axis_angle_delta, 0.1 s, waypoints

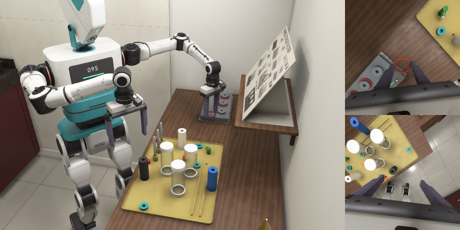R 508 -13 252, 0 0 -100, 0 -100 0, 128. L 338 544 88, 0 0 -100, 10 -99 0, 58. Base. Camera 1460 -414 985, -72 46 -53, 54 84 -1

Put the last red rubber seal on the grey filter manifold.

right position: 0.0 -0.1 0.1; rotation: 0.89 -0.45 -0.10 0.2
left position: 0.0 0.0 0.0; rotation: 0.51 0.85 -0.14 0.2; gripper: 4.6
base: 0.0 0.0 2.2
